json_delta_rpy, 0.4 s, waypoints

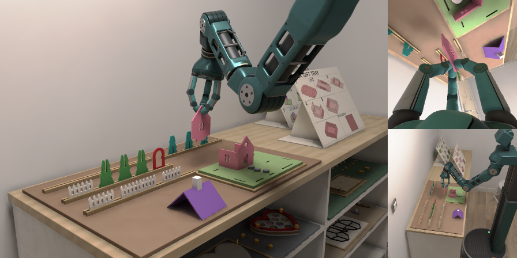R 506 -167 992, 5 30 -95, -40 88 26, 0, tips 0 -7 151, 10 6 152, -6 3 151. Base. Camera -107 744 1193, 56 -80 -23, -82 -57 -1

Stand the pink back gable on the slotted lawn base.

{"arm": {"position": {"x": -40.1, "y": -62.1, "z": -46.1}, "rotation": {"roll": 0.4, "pitch": 3.2, "yaw": 0.5}, "grip": 0.03, "thumb": {"thumb_x": 0.0, "thumb_y": 13.6, "thumb_z": -7.9}, "index": {"index_x": -19.3, "index_y": -11.6, "index_z": -12.8}, "middle": {"middle_x": 17.8, "middle_y": -9.9, "middle_z": -12.7}}}
